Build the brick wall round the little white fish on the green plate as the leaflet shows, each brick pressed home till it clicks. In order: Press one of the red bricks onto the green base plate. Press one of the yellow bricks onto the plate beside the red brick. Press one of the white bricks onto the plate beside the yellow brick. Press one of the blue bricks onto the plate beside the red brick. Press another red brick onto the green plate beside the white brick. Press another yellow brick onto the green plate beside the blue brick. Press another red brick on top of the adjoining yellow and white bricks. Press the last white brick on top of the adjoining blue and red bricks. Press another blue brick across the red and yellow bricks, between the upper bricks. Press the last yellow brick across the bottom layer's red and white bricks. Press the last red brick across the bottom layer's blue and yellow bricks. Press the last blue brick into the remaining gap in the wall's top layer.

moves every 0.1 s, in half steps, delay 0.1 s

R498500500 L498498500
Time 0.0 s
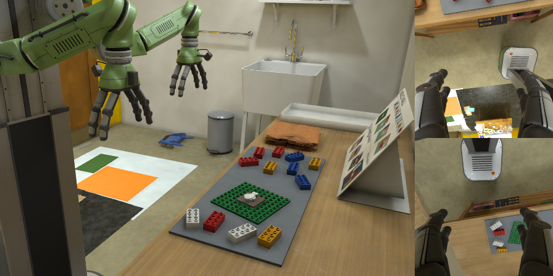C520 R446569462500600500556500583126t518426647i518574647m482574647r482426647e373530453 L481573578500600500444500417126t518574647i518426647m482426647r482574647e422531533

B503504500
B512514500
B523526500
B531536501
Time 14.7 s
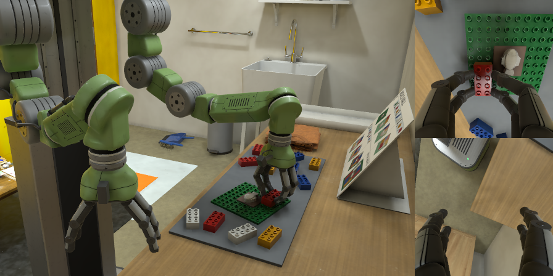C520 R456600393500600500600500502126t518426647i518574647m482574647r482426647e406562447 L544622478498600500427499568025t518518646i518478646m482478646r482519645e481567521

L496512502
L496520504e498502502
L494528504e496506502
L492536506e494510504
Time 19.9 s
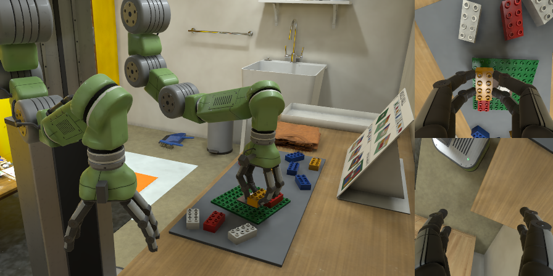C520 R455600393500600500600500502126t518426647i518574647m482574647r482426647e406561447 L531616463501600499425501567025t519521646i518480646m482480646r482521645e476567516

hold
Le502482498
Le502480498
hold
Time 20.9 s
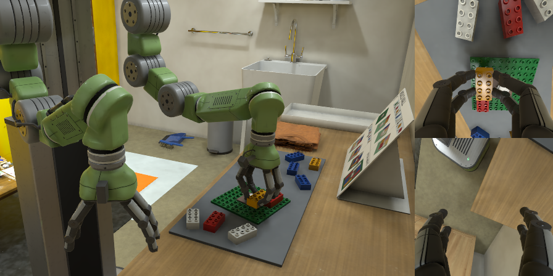C520 R455600393500600500600500502126t518426647i518574647m482574647r482426647e406561447 L531617464500600500426500567025t519521646i518480646m482480646r482521645e476566516

L500514502
L500516502
L500518504
L502516504
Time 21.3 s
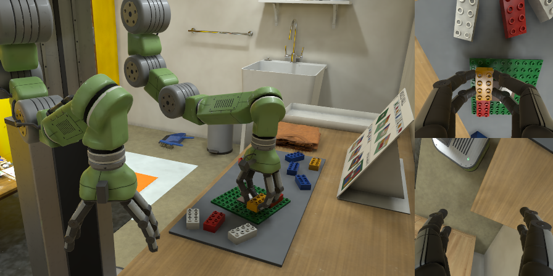C520 R455600393500600500600500502126t518426647i518574647m482574647r482426647e406561447 L531620464499600499426500567025t519521646i518480646m482480646r482521645e476567517

L500514502
L498516502
L496520504
L494528506
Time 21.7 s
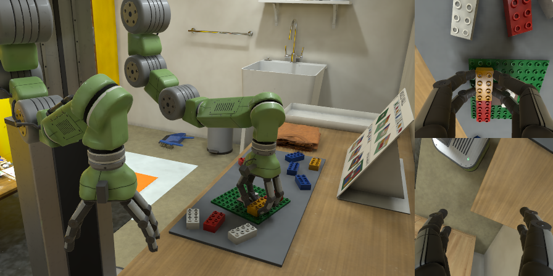C520 R455600393500600500600500502126t518426647i518574647m482574647r482426647e406561447 L532623464499600499426500567025t519521646i518480646m482480645r482521645e476569517

L494536506
L494532506
L492532506
hold
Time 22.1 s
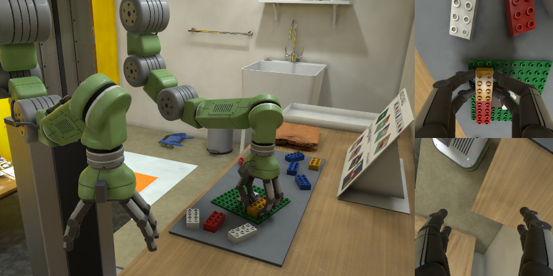C520 R455600393500600500600500502126t518426647i518574647m482574647r482426647e406561447 L532624464500600498426501567025t518521645i518480646m482480645r482521645e476569517

hold
L494522504t500487496i500520493m500519493r500481494
L496514504t500499500i500501500m500501500r500499500
L498506502t500501500i500499500m500500501r500501500
L498498502t500501500m500499500r500501500
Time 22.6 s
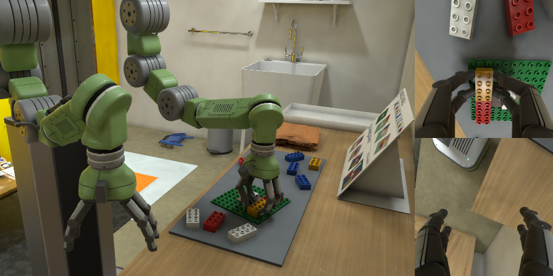C520 R455600393500600500600500502126t518426647i518574647m482574647r482426647e406562447 L532624464500600498426501567027t518521646i518479646m482479646r482522645e476569517

L498484500t500502500i500499500m500499500r500501500
L496470498t500502500i500498500m500498500r500502500
L490458482500506498500t500507500i500492500m500492500r500507501
L478458462500510500500
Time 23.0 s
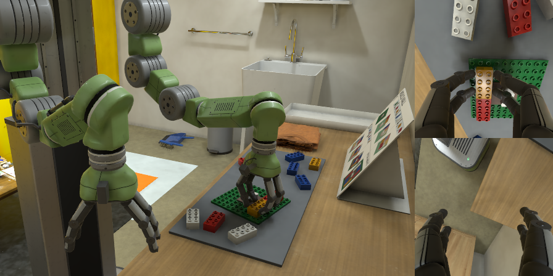C520 R456600393500600500600500502126t518426647i518574647m482574647r482426647e406561447 L532621463499600499426500567031t518524646i518477646m482477646r482524645e476568517

Re502502498 L465472434500516500500e502472462
L457486412500520498500
L457498408502520498500
L461502420500518500500
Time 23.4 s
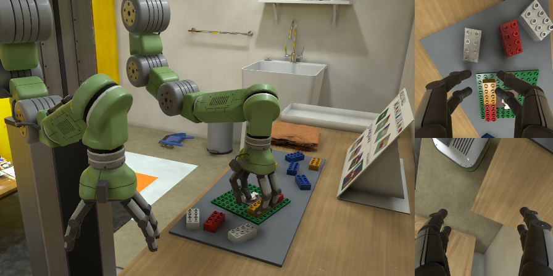C520 R455600393500600500600500502126t518426647i518574647m482574647r482426647e406562447 L526615451500600499433500575045t518530646i518470646m482470646r482530646e476563510

L471506444500514500500
L480510468498508500500
L490508486498504500500
Lt500501500
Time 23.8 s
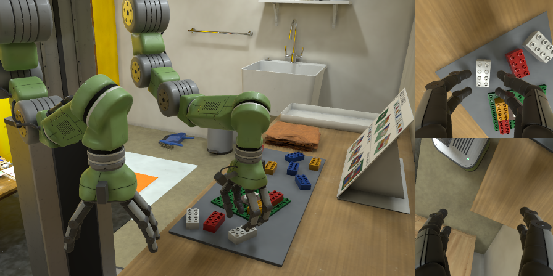C520 R455600393500600500600500502126t518426647i518574647m482574647r482426647e406562447 L519617438500600501441499581045t518530646i518469646m482469646r482530646e476562502

hold
hold
hold
L500518504t500498500i500502500m500502500r500498500
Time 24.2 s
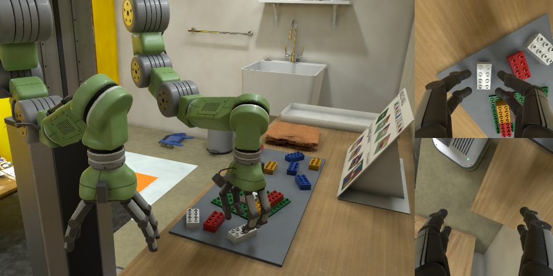C520 R455600393500600500600500502126t518426647i518574647m482574647r482426647e406562447 L519617437500600500442500581046t518531646i518469646m482469646r482530646e476562501

L500536506500500498500t500496500i500505500m500504500r500496500
L498538506
L498526504t500496500i500504500m500504500r500496500
L500512502t500497500i500504500m500504500r500496500
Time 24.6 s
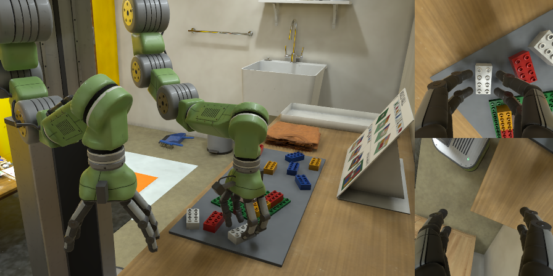C520 R455600393500600500600500502126t518426647i518574647m482574647r482426647e406562447 L519623438500600500442500581039t518528646i518473646m482472646r482527646e476564502

Lt500497501i500504501m500504501r500496501
Lt500497501i500504501m500504501r500496501
L498500502t500496500i500505500m500504500r500495500
Lt500495500i500506500m500506500r500494500
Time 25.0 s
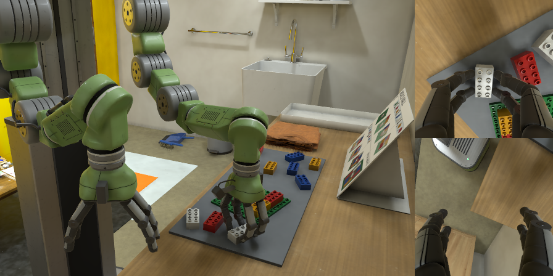C520 R455600393500600500600500502126t518426647i518574647m482574647r482426647e406562447 L519625438500600500442500581031t518524647i518477647m482476647r482523647e476565502

L498498502t500495499i500508498m500508498r500492498
L498484502t500485495i500523491m500522491r500478491
L500470504500502500500t500476489i500536481m500535482r500465482
L500458510500518500500t500473487i500538479m500538480r500462479
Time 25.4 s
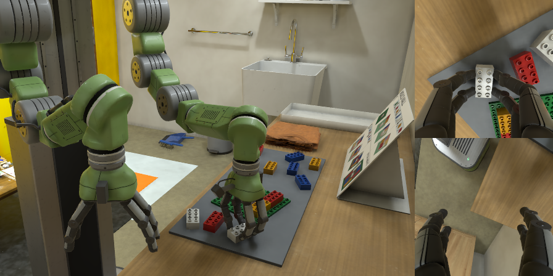C520 R455600393500600500600500502126t518426647i518574647m482574647r482426647e406562447 L519623438501600500442500581026t518522647i518480647m482479646r482521647e476565502

L500458520500536500500
L500466538500552500500
L501474552500562500500
L501486562502568500500t500475488
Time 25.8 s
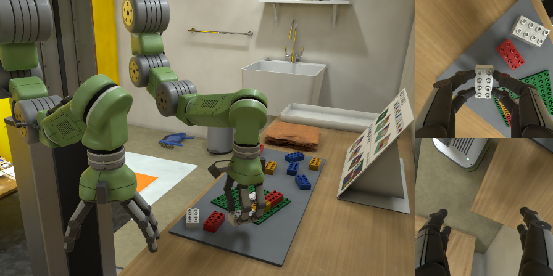C520 R455600393500600500600500502126t518426647i518574647m482574647r482426647e406562447 L519615443501600499467501594025t519521646i518480647m482479646r482520646e475563505

L503492564502570502500
L503498566502570502500
L503498566500570500500
L501500564502570500500
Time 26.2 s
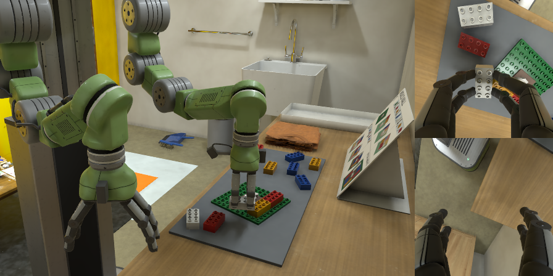C520 R455600393500600500600500502126t518426647i518574647m482574647r482426647e406562447 L520614456500600500516500599025t519521646i518480647m482479646r482520646e472562514

L501502562502568500500
L501506554502558500500
L500510542500548500500
L500510526500532500500
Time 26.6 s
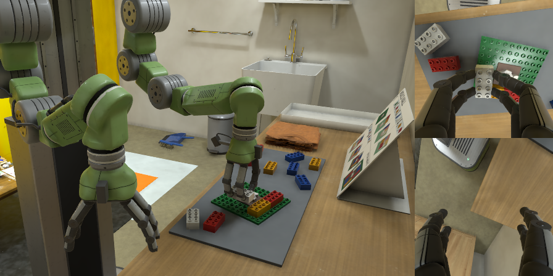C520 R455600393500600500600500502126t518426647i518574647m482574647r482426647e406562447 L520615468500600500557500582025t519521646i518480647m482479646r482520646e468562523

L500510512502520500500
L500506504
hold
hold
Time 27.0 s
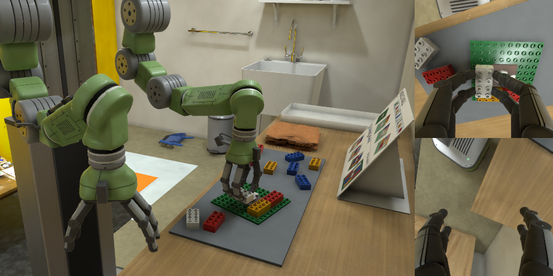C520 R455600393500600500600500502126t518426647i518574647m482574647r482426647e406562447 L520617470500600500567500574025t519521646i518480647m482479646r482520646e466563524

L498498502
hold
L500502502500498500500
L502504500
L502510500500498502500
L500516500
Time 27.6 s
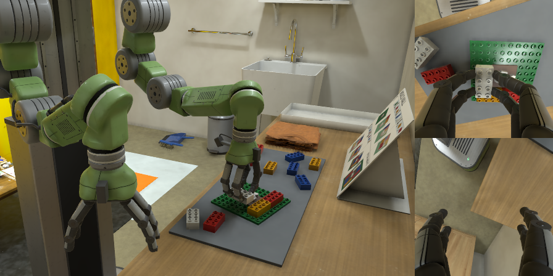C520 R455600393500600500600500502126t518426647i518574647m482574647r482426647e406562447 L521617470500600500566500575025t519521646i518480647m482479646r482520646e467563524

L498520500
L500518500
L500516500498500498500
L500514502
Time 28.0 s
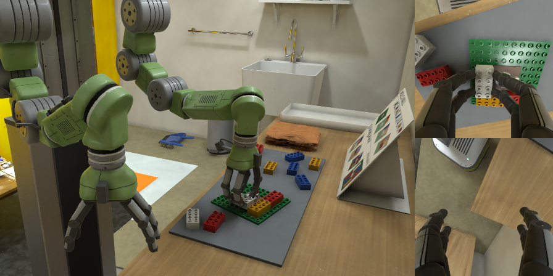C520 R455600393500600500600500502126t518426647i518574647m482574647r482426647e406562447 L521621470499600501566500575025t519521646i518480647m482479646r482520646e467564524

L498516502
L496520504
L494528506
L494536506
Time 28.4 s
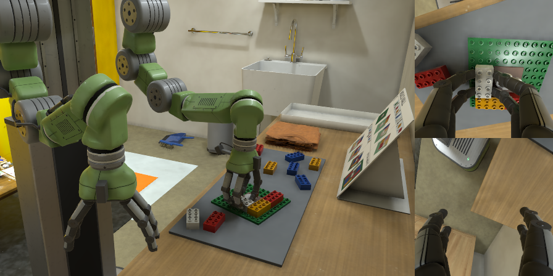C520 R455600393500600500600500502126t518426647i518574647m482574647r482426647e406562447 L521623470500600499566500575025t519521646i518480646m482479646r482520646e467566524

L494534506
hold
hold
L496522506t500481492i500529487m500529487r500471487
